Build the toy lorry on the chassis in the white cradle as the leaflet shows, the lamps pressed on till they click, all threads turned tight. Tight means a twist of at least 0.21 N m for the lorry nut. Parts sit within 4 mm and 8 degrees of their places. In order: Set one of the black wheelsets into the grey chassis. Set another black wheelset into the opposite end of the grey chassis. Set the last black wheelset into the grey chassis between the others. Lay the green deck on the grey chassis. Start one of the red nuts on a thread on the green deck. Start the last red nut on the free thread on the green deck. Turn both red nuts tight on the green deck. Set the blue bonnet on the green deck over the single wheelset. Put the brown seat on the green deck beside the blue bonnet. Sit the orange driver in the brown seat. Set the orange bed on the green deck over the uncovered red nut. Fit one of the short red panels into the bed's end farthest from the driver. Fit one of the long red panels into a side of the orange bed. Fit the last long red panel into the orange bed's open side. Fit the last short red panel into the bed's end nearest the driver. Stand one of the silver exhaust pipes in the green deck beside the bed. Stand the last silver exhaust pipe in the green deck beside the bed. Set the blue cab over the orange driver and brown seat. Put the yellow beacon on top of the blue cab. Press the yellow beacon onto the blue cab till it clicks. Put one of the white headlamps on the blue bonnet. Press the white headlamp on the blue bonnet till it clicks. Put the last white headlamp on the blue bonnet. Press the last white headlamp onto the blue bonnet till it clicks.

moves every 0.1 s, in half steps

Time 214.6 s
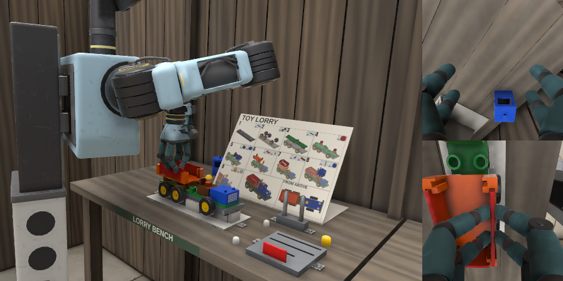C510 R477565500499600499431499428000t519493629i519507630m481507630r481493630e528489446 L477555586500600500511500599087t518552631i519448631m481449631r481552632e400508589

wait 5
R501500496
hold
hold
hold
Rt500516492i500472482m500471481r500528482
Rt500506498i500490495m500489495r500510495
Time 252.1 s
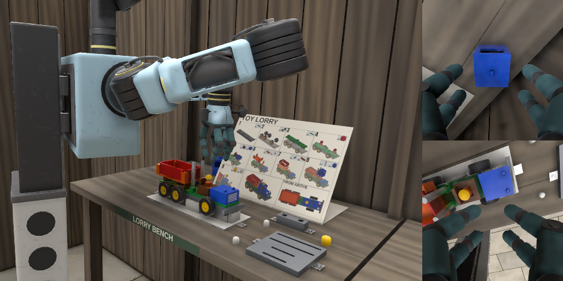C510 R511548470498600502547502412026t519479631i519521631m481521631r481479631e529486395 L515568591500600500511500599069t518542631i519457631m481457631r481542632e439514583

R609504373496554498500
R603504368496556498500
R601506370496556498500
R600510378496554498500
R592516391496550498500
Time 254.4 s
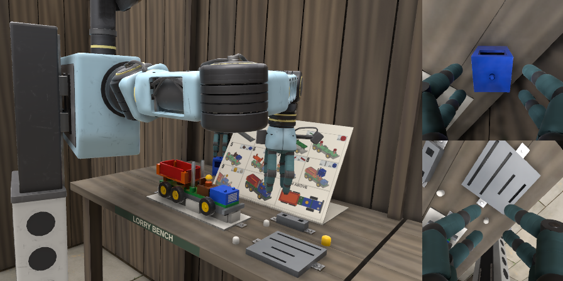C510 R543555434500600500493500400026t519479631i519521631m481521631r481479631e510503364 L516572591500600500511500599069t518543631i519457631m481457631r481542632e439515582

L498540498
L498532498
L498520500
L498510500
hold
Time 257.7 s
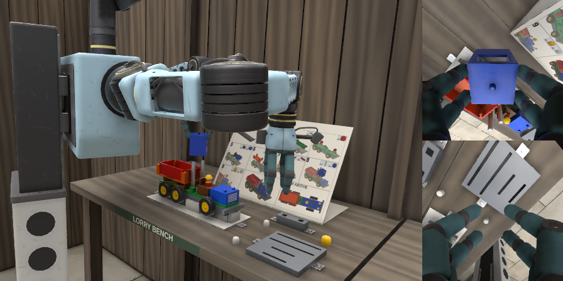C510 R543555434500600500493500400026t519479631i519521631m481521631r481479631e511504365 L494543528501600501599500489051t518533631i519466631m481466631r481534631e442504582

L479466376498626502500e571454450
L492466390498626502500e570456444
L502466402498626502500
L513466413498626502500e560464439
L522466420498626500500e554466438
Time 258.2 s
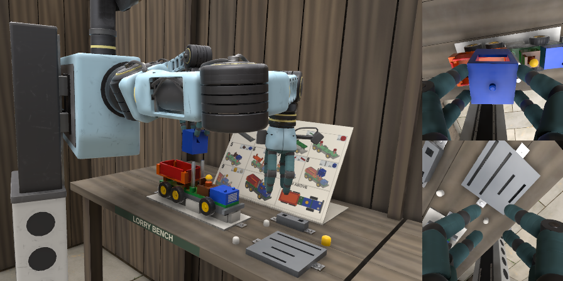C510 R543555434500600500493500400026t519479631i519521631m481521631r481479631e511504365 L493537506500600501555501416051t518533631i519466631m481466631r481534631e456496571

L529470429498626500500e548472442
L533474434498626500500
L534486438498626500500e540482443
L536502440498624498500e535488444
L533530448498612498500e533504450
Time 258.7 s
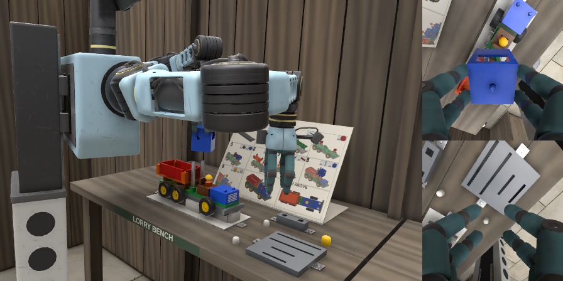C510 R543555434500600500493500400026t519479631i519521631m481521631r481479631e511503365 L500532492499600501470500405051t518533631i519466631m481466631r481534631e465491558

L528556455498594498500
L518574470498564500500
L508574483498538500500
L501554492
L498530498
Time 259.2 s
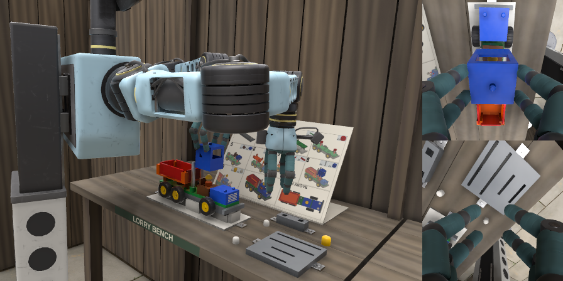C510 R543555434500600500493500400026t519479631i519521631m481521631r481479631e511504365 L504545485499600500431499428051t518533631i519466631m481466631r481534631e470497553

L498510500500502498500
hold
hold
hold
L496504501500500498500
L496508503500502498500
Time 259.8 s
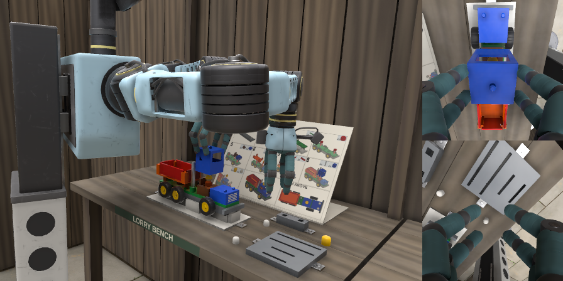C510 R543555434500600500493500400026t519479631i519521631m481521631r481479631e511504365 L504546485500600500430500428051t518533631i519466631m481466631r481534631e470497553

L496512503
L496512501
L496512501
L498512502
L498512502
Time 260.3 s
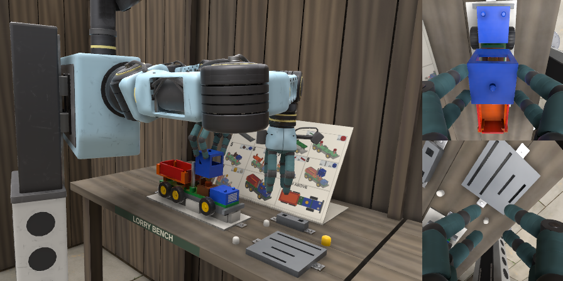C510 R543555434500600500493500400026t519479631i519521631m481521631r481479631e511504365 L504549486500600501430501429051t518533631i519466631m481466631r481534631e470499554

L498514500
L496514499
L496514499
L498512502
L498512502
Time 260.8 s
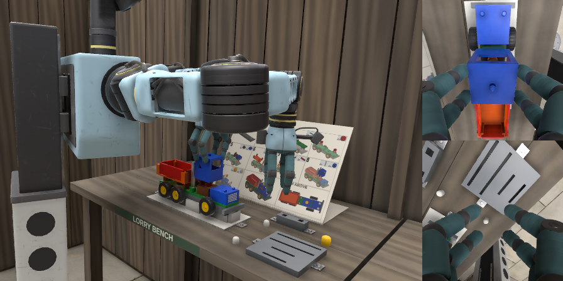C510 R543555434500600500493500400026t519479631i519521631m481521631r481479631e511504365 L504552485500600500429501429051t518533631i519466631m481466631r481534631e470500554

L498512502
L498512500
L498514500
L496514499
L496514501
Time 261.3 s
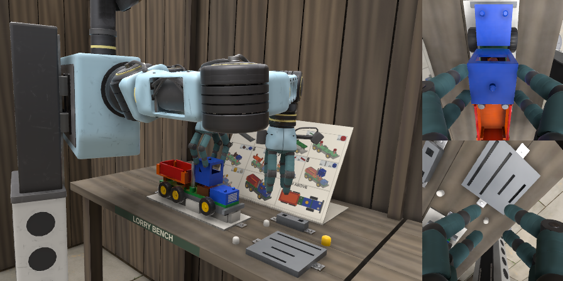C510 R543555434500600500493500400026t519479631i519521631m481521631r481479631e511504365 L504555485500600501430501429051t518533631i519466631m481466631r481534631e470501554

L496512501
L498512502
L498512502500500498500
L498512500
L498514500
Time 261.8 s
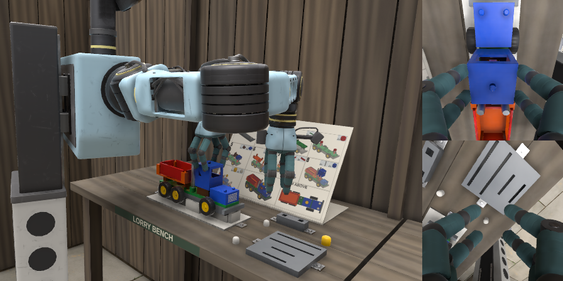C510 R543555434500600500493500400026t519479631i519521631m481521631r481479631e511504365 L504558486501600501430501429051t518533631i519466631m481466631r481534631e470502554

L498514500
L498514502
L498512502
L496512501
L496512501
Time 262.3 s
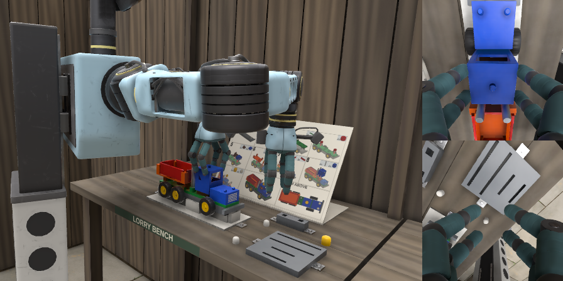C510 R543555434500600500493500400026t519479631i519521631m481521631r481479631e511504365 L504561486501600501430501429051t518533631i519466631m481466631r481534631e470504554

L498514500
L498514500
L498512500
L496508501
hold
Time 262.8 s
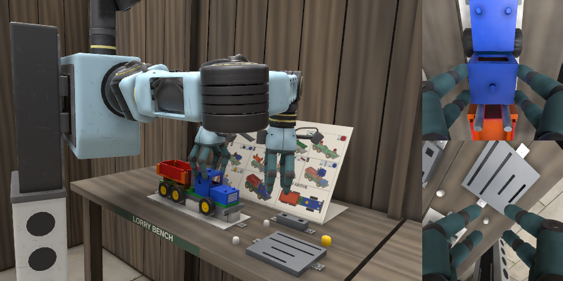C510 R543555434500600500493500400026t519479631i519521631m481521631r481479631e511504365 L504564485501600501429501429051t518533631i519466631m481466631r481534631e470505554

hold
hold
R523512511502510502500t500495500i500504500m500505500r500495500 Lt500494499i500510498m500511498r500490498
R552528521503520504500 L498500500t500498500i500504500m500504500r500497500
R590548534505534509500e555472555 Lt500501500i500499500m500499500r500501500
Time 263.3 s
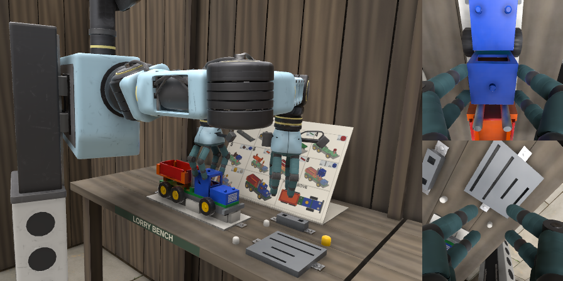C510 R547558436498600501487501401033t519475631i519524631m481525631r481475631e513503366 L504564485501600501430501429052t518534631i519466631m481466631r481534631e470505554

R618564541504544513500e571476576 Lt500503500i500497500m500497500r500503500
R633574545504550515500e579482595 L498498502t500505500i500495500m500495500r500505500
R631580545504550515500e577496607 L498494502t500509500i500491500m500491500r500509500
R602582537505540509500e559510590 L495472505500498500500t500507500i500493500m500493500r500507500
R565578524503526504500e540516568 L490450513500496500500t500504500i500496500m500496500
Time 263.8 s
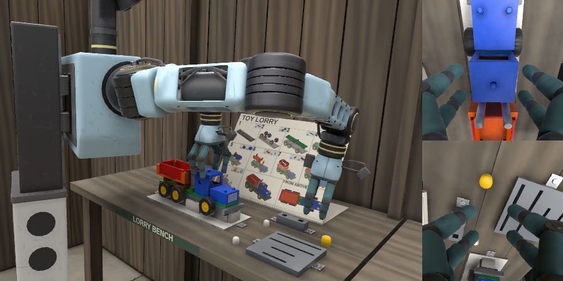C510 R571573444487599506458500409035t519474631i519525631m481526631r481474631e527500384 L504562486501600501430501429069t518543631i519457631m481458631r481542631e470504554

R533554512 L479430540500490500500
R512530503500506498500 L465426568500482500500
R502510502 L451442603500472500500
L440460627500466502500
L431476645500460502500
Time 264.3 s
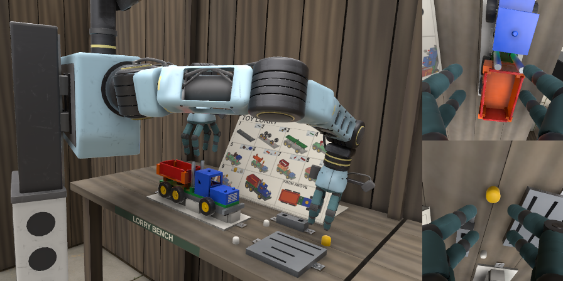C510 R574579445487599507454500411035t519474631i519525631m481526631r481474631e530502389 L496550503502600500442501419070t518543631i519457631m481457631r481543631e460499567

L429482650500458502500
L426484652500458502500
L426486652502458502500
L426486652502458502500
L426486652502458502500
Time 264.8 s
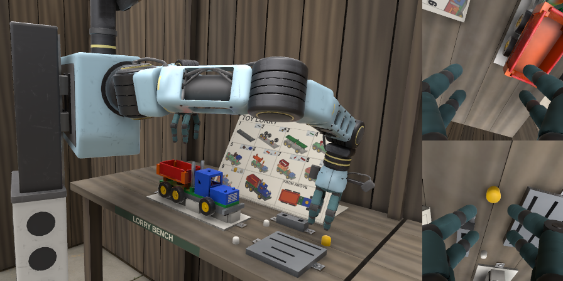C510 R574579446488599507454500411035t519474631i519525631m481526631r481474631e530502389 L482547533502600500468500405070t518543631i519457631m481457631r481543631e431500586

L426486654502458502500
L426486654500458502500
L426488652500458502500
L429492648502460502500
L435510635502464502500
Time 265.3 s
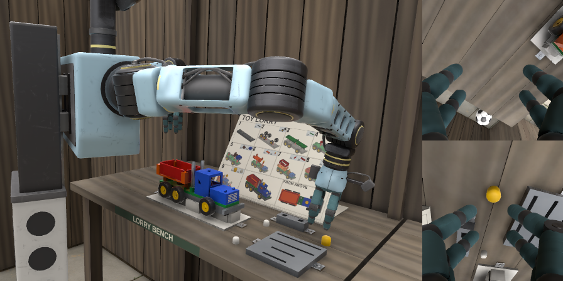C510 R574579446488599507454500411035t519474631i519525631m481526631r481474631e530502389 L468544564501600499496499400070t518543631i519457631m481457631r481543631e398503589

L445534614502468502500
L460556580502478502500
L476566549502486502500
L487552523
L493530509
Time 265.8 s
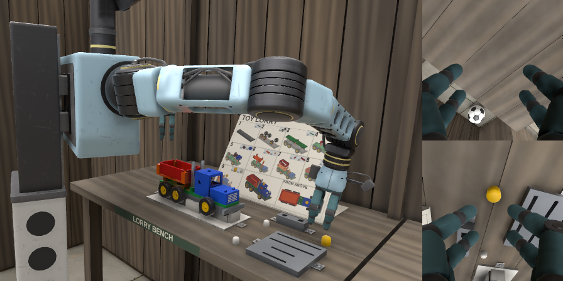C510 R574579446488599507454500411035t519474631i519525631m481526631r481474631e530502389 L462554577500600499509499400070t518543631i519457631m481457631r481543631e386505586

hold
hold
hold
R498516498
R497534496
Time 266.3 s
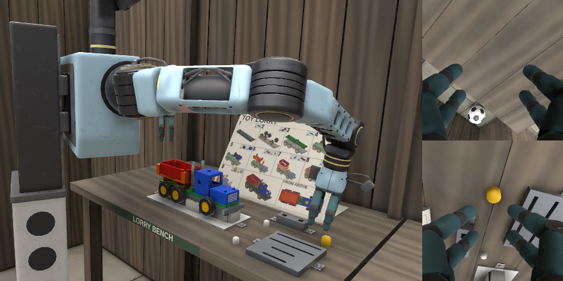C510 R574580446488599507454500411035t519474631i519525631m481526631r481474631e530502389 L462555577500600500509500400070t518543631i519457631m481457631r481543631e385505585

R497548496
R496550498
R498544498
R498536500
R498522498
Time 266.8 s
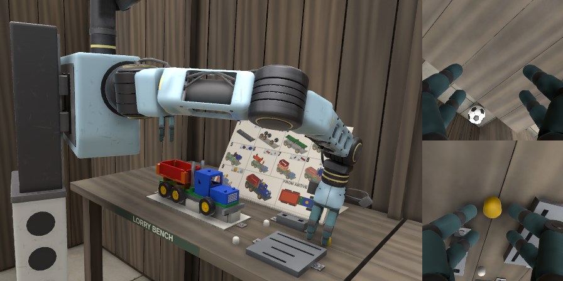C510 R574589445487599507454500411035t519474631i519525631m481526631r481474631e531505391 L462555577500600500509500400070t518543631i519457631m481457631r481543631e385505585

hold
hold
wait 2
Rt500505500i500494500m500495500r500505500
hold
Rt500505500i500494500m500495500r500505500
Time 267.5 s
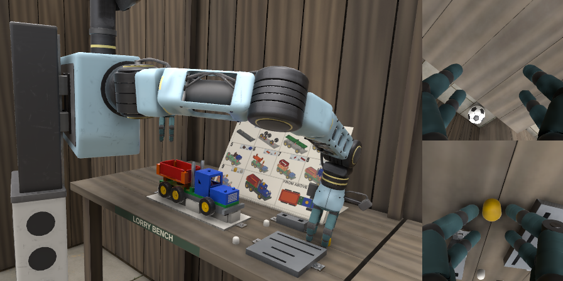C510 R574590445488599507454500411028t519478631i519522631m481523631r481477631e531506391 L462555577500600500509500400070t518543631i519457631m481457631r481543631e385505585

Rt500505500i500494500m500495500r500505500
Rt500505500i500494500m500495500r500505500
Rt500505500i500494500m500495500r500505500
Rt500499500i500499500m500495500r500505500
Rt500499500m500495500r500505500
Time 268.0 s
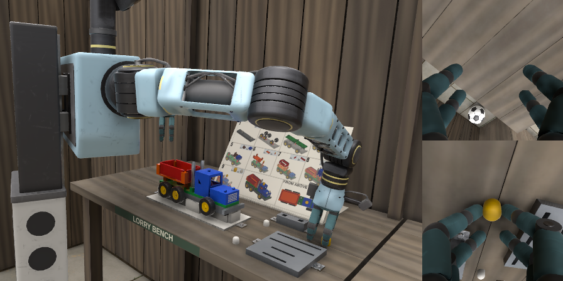C510 R574590445488599507454500411019t519482631i519517632m481516631r481484631e531506391 L462555577500600500509500400070t518543631i519457631m481457631r481543631e385505585

Rm500495500r500505500
Rm500495500r500505500
Rm500495500r500505500
Rm500495500r500505500
Rm500495500r500505500
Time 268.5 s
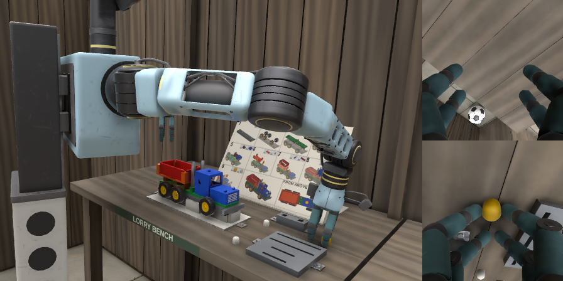C510 R574590445488599507454500411020t519481631i519517632m481509631r481491631e531506391 L462555577500600500509500400070t518543631i519457631m481457631r481543631e385505585

Rt500502499i500496498m500498499r500501499
Rt500505498i500491497m500495497r500505497
Rt500508497i500487495m500490495r500510495
Rt500509497i500486495m500489494r500512494
hold
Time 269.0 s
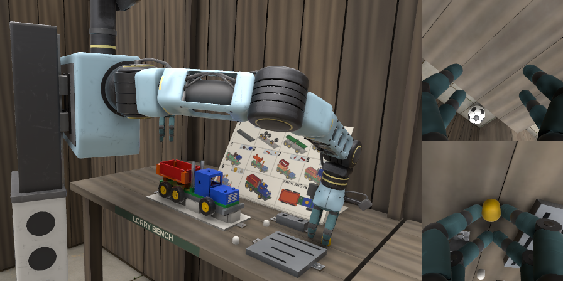C510 R574590445488599507454500411017t519482631i519515631m481506630r481494630e531506391 L462555577500600500509500400070t518543631i519457631m481457631r481543631e385505585

R498498500
R498496500r500510495
R498484500
R496464499500498500500
R483444508500492500500
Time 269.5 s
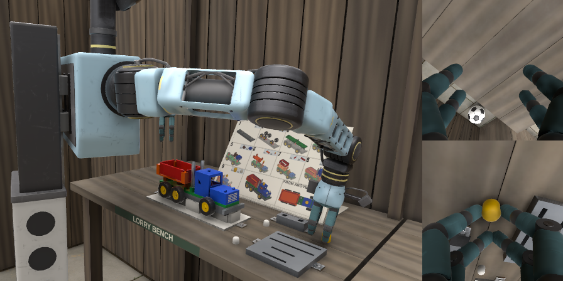C510 R574587445488599507454500411017t519482631i519515631m481506630r481494630e531505391 L462555577500600500509500400070t518543631i519457631m481457631r481543631e385505585

R457430521500480498500
R425426539500464498500
R394428553499448496500
R373432565498436498500e496472498
R364434570498432498500e501468508
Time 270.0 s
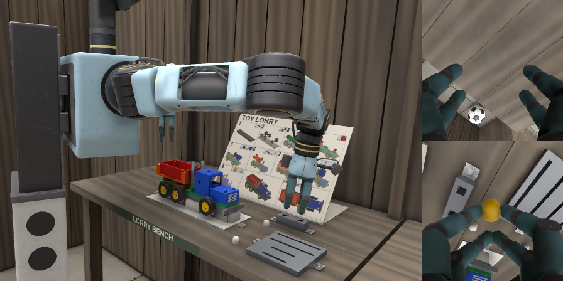C510 R556573454489599503483501401017t519482631i519515631m481506630r481494630e528500387 L462555577500600500509500400070t518543631i519457631m481457631r481543631e385505585

R360436571498430500500e507466523
R358436571498430500500e513466540
R356436571500428502500e516464550
R356436571499428504500
R356436571499428504500
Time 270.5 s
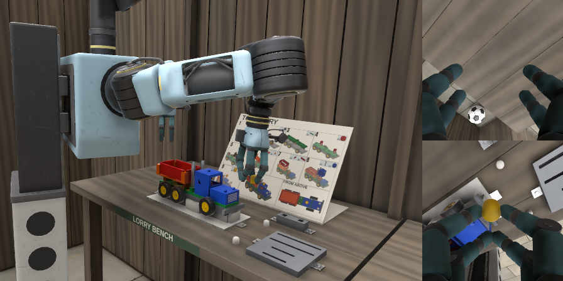C510 R528560469490599496532500405017t519482631i519515631m481506630r481494630e531493394 L462555577500600500509500400070t518543631i519457631m481457631r481543631e386505585

R358438569498430504500
R365444566497434506500
R378456559497440506500
R403482546499452506500e503476587
R436514530499468506500
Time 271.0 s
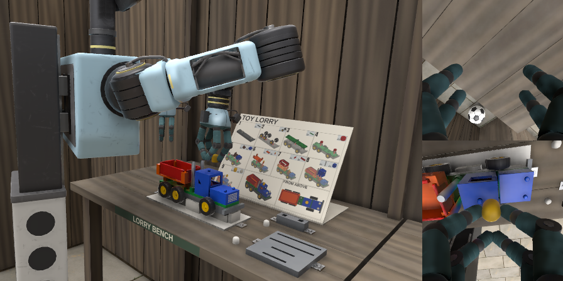C510 R504551481492599490568499426017t519482631i519515631m481506630r481494630e533485413 L461555578500600500509500400070t518543631i519457631m481457631r481543631e386505585

R464530516501482504500
R483526504
hold
hold
hold
hold
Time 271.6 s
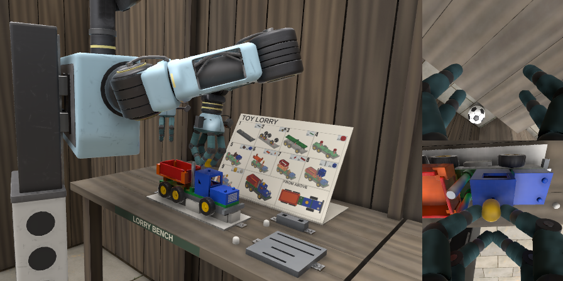C510 R501555482490599490572500430017t519482631i519515631m481506630r481494630e534486418 L462555578500600500509500400070t518543631i519457631m481457631r481543631e385505585

hold
hold
R501500496
hold
R501500496
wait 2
R501502496
R502506496500502500500
R502510496
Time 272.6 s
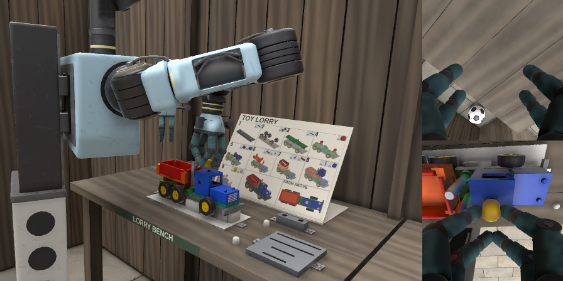C510 R501555482490599490571500430017t519482631i519515631m481506630r481494630e534486417 L462555578500600500509500400070t518543631i519457631m481457631r481543631e385505585

R500512498
R500512498
R500512498500500500500
R500512498
R498514498
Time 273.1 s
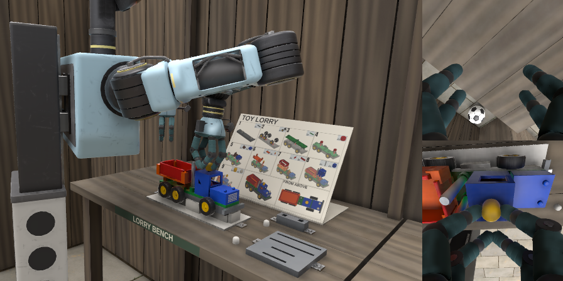C510 R502558482490599490571500430017t519482631i519515631m481506630r481494630e534487418 L462555578500600500509500400070t518543631i519457631m481457631r481543631e385505585

R498512498
hold
R498498498
hold
hold
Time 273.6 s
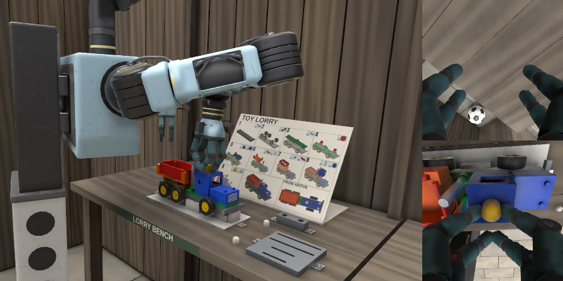C510 R501559482490599490571500430017t519482630i519515631m481506630r481494630e534488418 L462555578500600500509500400070t518543631i519457631m481457631r481543631e386505585

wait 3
R501500496t500506499i500490497m500493497r500507497
Rt500502499i500497499m500498499r500502499
Rt500499500i500501500m500501500r500499500
Rt500497500i500504500m500503500r500497500
Rt500495500i500505500m500506500r500494500
Rt500492500i500507500m500514501r500486501
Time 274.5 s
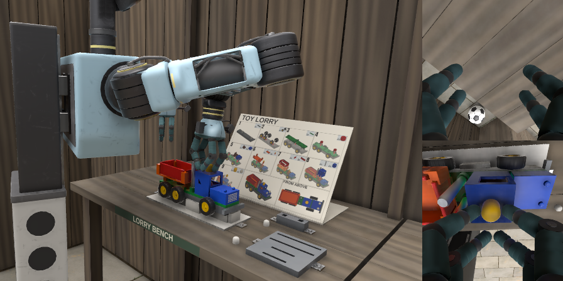C510 R502559482490599490571500430025t519478631i519519631m481510630r481490630e534488418 L462555578500600500509500400070t518543631i519457631m481457631r481543631e385505585

R498498498t500496500i500504500
Rt500501501m500510501
Rt500503500m500505500r500495500
hold
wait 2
R498496498
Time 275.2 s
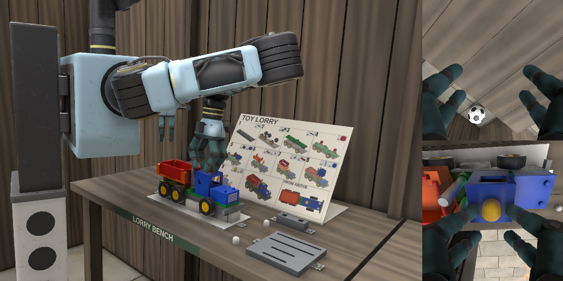C510 R501559482490599490571500430029t519477631i519522631m481522631r481478631e534488418 L462555578500600500509500400070t518543631i519457631m481457631r481543631e385505585

R498488498
R498478498
R498470500
R498468500
hold
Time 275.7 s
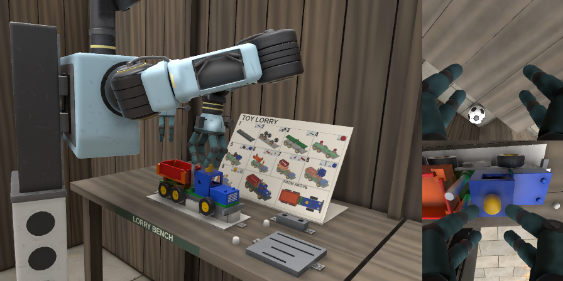C510 R501554482490599490571500430029t519477631i519522631m481522631r481478631e534486417 L462555578500600500509500400070t518543631i519457631m481457631r481543631e385505585

R498488498
hold
hold
hold
Rt500504500i500494500m500495500r500505500
hold
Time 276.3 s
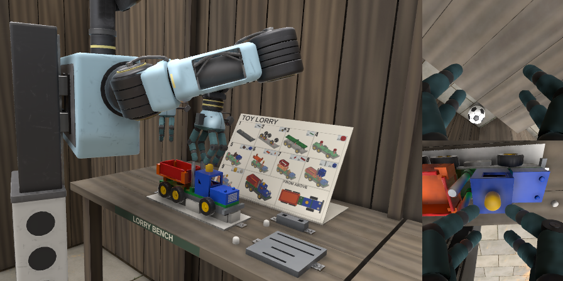C510 R501553482490599490571500430027t519478631i519522631m481522631r481478631e533486417 L462555578500600500509500400070t518543631i519457631m481457631r481543631e385505585

Rt500504500m500495500r500505500
Rt500504500i500494500m500495500r500505500
Rt500504500i500494500m500495500r500505500
Rt500504500i500494500m500495500r500505500
Rt500504500i500494500m500495500r500505500
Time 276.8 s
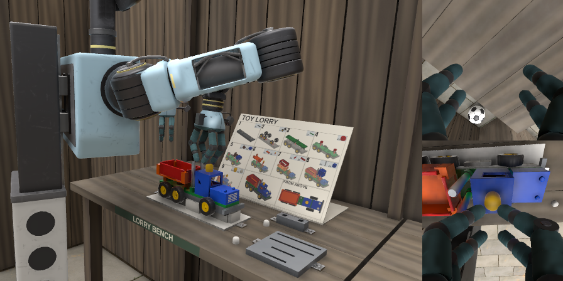C510 R501553482490599490571500430012t519485631i519513631m481514631r481486631e533486417 L462555578500600500509500400070t518543631i519457631m481457631r481543631e385505585

Rt500504500i500494500m500495500r500505500
Rt500504500i500494500m500495500r500505500
Rt500504500i500495500m500495500r500505500
Rt500504500m500495500r500505500
Rt500504500m500496500r500504500
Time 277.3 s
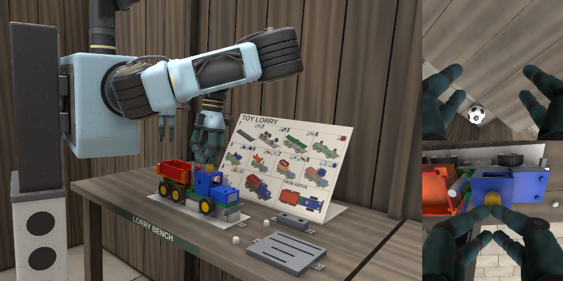C510 R501553482490599490571500430000t519490631i519505632m481507631r481493631e533486417 L462555578500600500509500400070t518543631i519457631m481457631r481543631e385505585

R500500498t500505500
R500508498t500501500i500498499m500498499r500502499
R500514498t500503498i500493497m500493497r500507497
R500516498t500503498r500508497
R498514498m500493497
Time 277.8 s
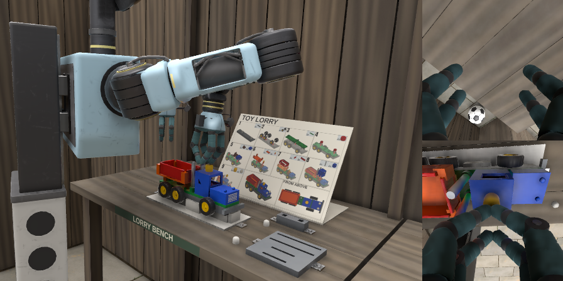C510 R501554482490599490571500430000t519492631i519504631m481506631r481494631e534486417 L461555577500600500509500400070t518543631i519457631m481457631r481543631e385505585

R498516498
R498518498t500506498i500490497m500490496r500510496
R498522498
R498524498
R498526498
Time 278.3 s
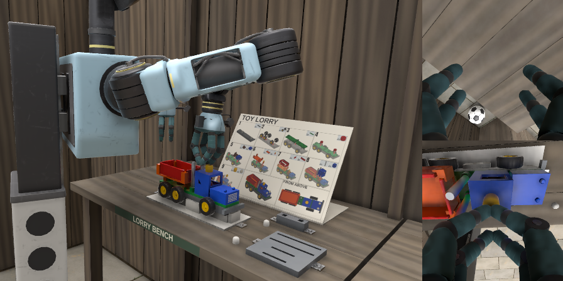C510 R501555482492599491571500429000t519492631i519504631m481506632r481494632e534486417 L461555577500600500509500400070t518543631i519457631m481457631r481543631e386505585

R498528498
hold
hold
R498526498
R498514498
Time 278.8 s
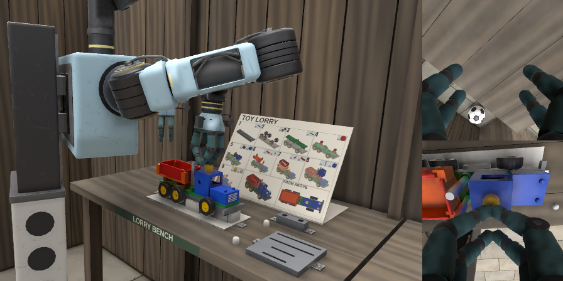C510 R501555482492599492571500429000t518492631i519504631m481506632r481494632e534486417 L461555577500600500509500400070t518543631i519457631m481457631r481543631e386505585

R498498498
R498484498
R498472498
R496472498i500491495m500489495r500511495
Rt500507497i500490494m500488494r500512494
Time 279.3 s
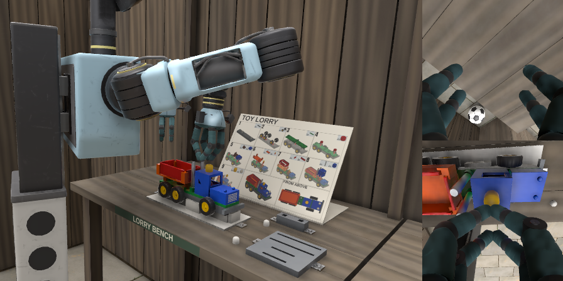C510 R501551482490599490571500430000t519492631i519504632m481506632r481494632e533486417 L462555578500600500509500400070t518543631i519457631m481457631r481543631e386505585

Rt500508497i500489494m500487494r500513494
R500498498t500509496i500487493m500486493r500514493
Rt500510495i500486492m500484492r500515492
Rt500510495i500485491m500483491r500517491
R501492492t500508496i500488493m500486493r500514493
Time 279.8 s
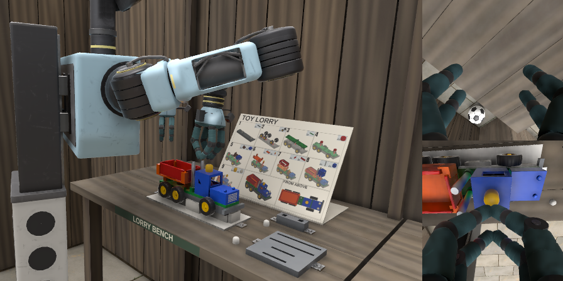C510 R501551482490599490571500430000t519493631i519504631m481506631r481495631e533485417 L462555578500600500509500400070t518543631i519457631m481457631r481543631e386505585

R504476484t500498499i500500497m500499497r500501497
R510478465500504502500t500487500i500514500m500513499r500487499
R520502440498508502500t500484501i500519501m500518500r500482500e496508435
R531534411498512504500i500517501m500515501e492524404
R543562386498516504500r500491500
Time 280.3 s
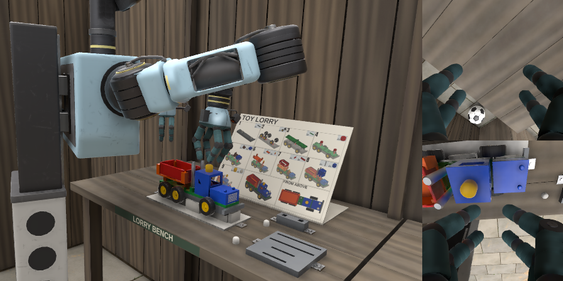C510 R505551472488599490568501426027t519478631i519521631m481521631r481479631e533486407 L461555578500600499509499400070t518543631i519457631m481457631r481543631e385505585

R553578372495518505500t500499500i500504500r500497500
R559586366495520505500i500501500m500501500
R559588366494520503500
R555588368494518503500i500499500r500501500
R539588384494514501500m500499500
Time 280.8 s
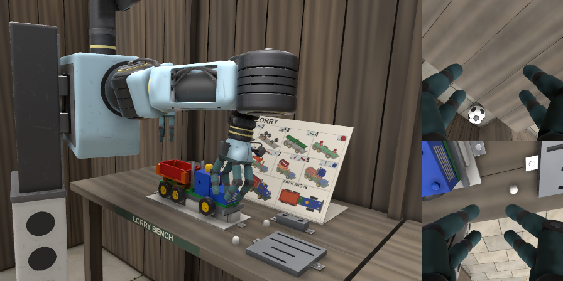C510 R517568446483598490557501418029t519477631i519523631m481523631r481478631e524499379 L462555577500600500509499400070t518543631i519457631m481457631r481543631e385505585

R519586414496510501500
R503570446
R497544473
hold
hold
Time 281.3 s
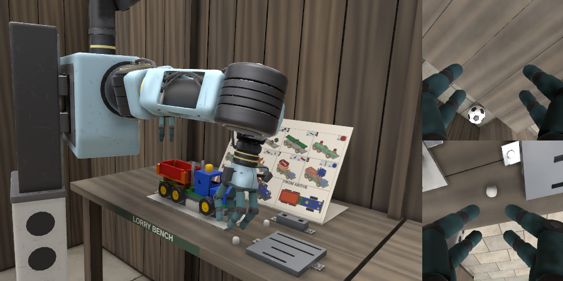C510 R519579437482598489554500416028t519477631i519522631m481522631r481478631e517505371 L462555577500600500509500400070t518543631i519457631m481457631r481543631e386505585

hold
hold
R500516500
R500534502500502498500
R500546502
R500550502
